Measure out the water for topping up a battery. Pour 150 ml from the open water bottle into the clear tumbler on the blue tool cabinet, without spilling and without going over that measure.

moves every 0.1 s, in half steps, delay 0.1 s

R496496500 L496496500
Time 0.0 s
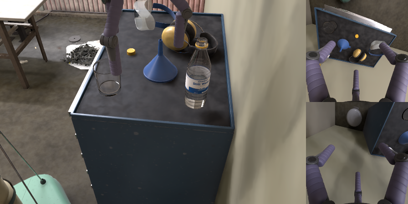C543 R489553330500600500440500580102e403474333 L453547459500600500440500580102e365483455

R497498502503504501500
R499502506506508501500
R498506508508514502500
R499510510511518502500
R500516514515524505500
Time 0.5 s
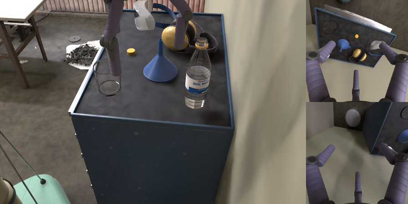C543 R489554331499600502443498582102e403475333 L453546459500600500440500580102e365483455

R500522519520532506500 L496498500
R502530525527542509500
R504536528532550513500
R503542531537556517500
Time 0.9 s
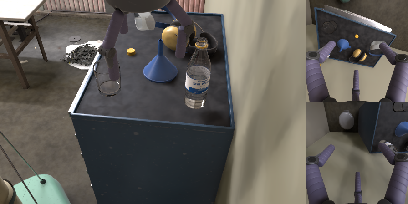C543 R490558334497599514459486590102e406477332 L453547459500600500440500580102e365483455

R505544535539560520500
R505546535541560524500
R504546536540560527500
R504546536540560529500
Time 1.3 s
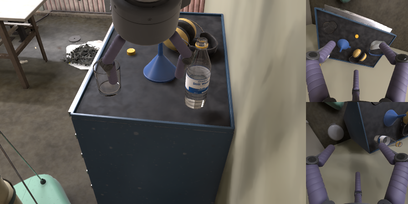C543 R491566339495593536493464593102e411481330 L453547459500600500440500580102e365483455

R505544535539560532500
R505544535540558534500
R504544533540556534500
R504544533540554536500
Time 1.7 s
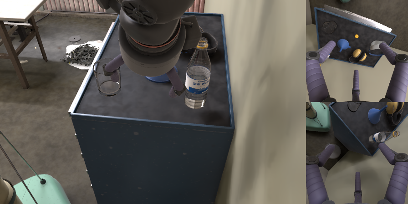C543 R493575346496579561536444575102e418489325 L453547459500600500440500580102e365482455

R506544532539554539500
R506542532539554539500
R506542532540552541500
R506540532541550543500
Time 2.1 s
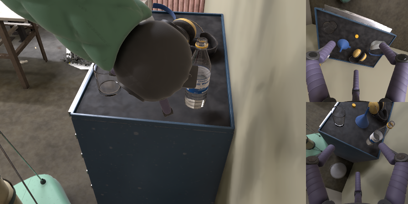C543 R494583351502563578569443545102e423496322 L453547459500600500440500580102e365482455

R506540532542548544500
R508540531541548545500
R507540529541546545500
R507540529542546547500
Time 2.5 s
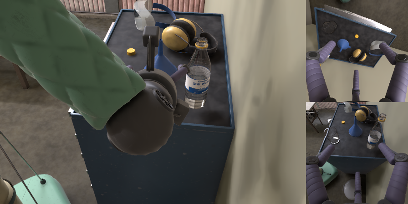C543 R496589356510546588588455514102e426503319 L453547459500600500440500580102e365482455

R507540529542544547500
R510538527543544549500
R510538527543542549500
R510538527544540550500
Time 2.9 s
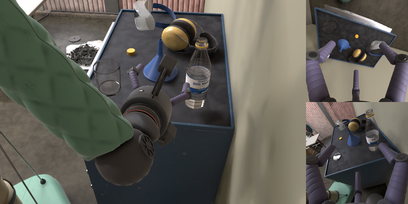C543 R498597361525527593597486478102e430513317 L453547459500600500440500580102e365482455

R510538527544540550500
R509538530544538550500
R511538529544538550500
R511538529545536549500
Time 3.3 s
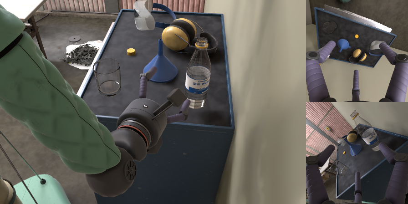C543 R500604365538514591590517460102e433519317 L453547459500600500440500580102e365482455

R511538529546536551500
R513536527545536549500
R514534526544536548500
R512532526542532544500
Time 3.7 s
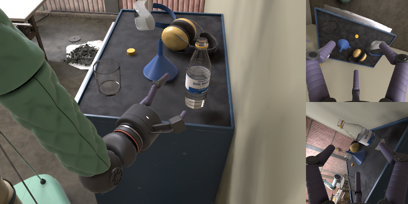C543 R503610370554504584570553452102e436527319 L453547459500600500440500580102e365482455

R511528524539528539500
R509522518532524532500
R507516515525518524500
R505512511519514519500
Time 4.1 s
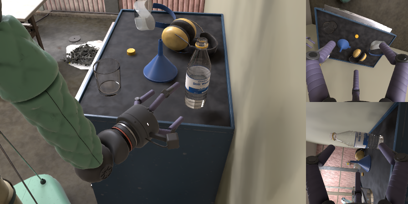C543 R505616374567500574546578458102e439532322 L453547459500600500440500580102e365482455

R503508508514510515500
R502504506509508511500
hold
hold
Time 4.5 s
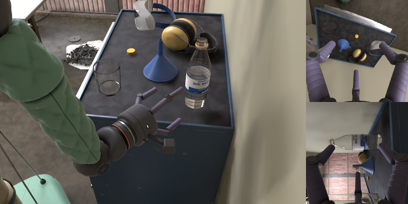C543 R506618375572500569535586463102e440534324 L453547459500600500440500580102e365482455

hold
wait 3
R494492502
hold
hold
